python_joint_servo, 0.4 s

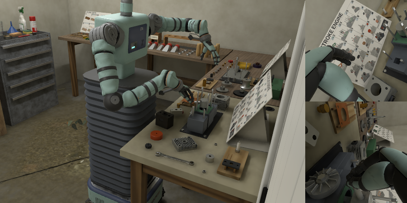R joints 23 26 -43 117 50 -66 -24, 407 -6 115, 58 7 -81, -1 100 8, 0, tips 12 37 105, 18 44 106, 4 44 105. L joints 47 77 -37 131 89 -80 64, 419 219 278, 0 0 -100, -91 41 0, 81, tips 13 14 101, 18 -93 102, 3 -93 103. Torso joints 322. Base. Camera 817 -1274 694, -41 82 -41, 89 46 3
right.servo_j([0.404, 0.458, -0.743, 2.034, 0.865, -1.151, -0.423])
right.gripper.move(0.000)
right.move_thumb(0.012, 0.037, 0.105)
right.move_index(0.018, 0.044, 0.106)
right.move_middle(0.004, 0.044, 0.105)
left.servo_j([0.819, 1.351, -0.643, 2.291, 1.549, -1.396, 1.112])
left.gripper.move(0.081)
left.move_thumb(0.013, 0.014, 0.101)
left.move_index(0.018, -0.093, 0.102)
left.move_middle(0.003, -0.093, 0.103)
torso.move(0.322)
base.move(0.000, 0.000, 0.000)

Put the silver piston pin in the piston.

right.servo_j([0.430, 0.460, -0.738, 2.009, 0.890, -1.145, -0.431])
right.move_thumb(0.014, 0.042, 0.103)
right.move_index(0.018, 0.040, 0.104)
right.move_middle(0.004, 0.043, 0.105)
left.move_middle(0.003, -0.093, 0.104)
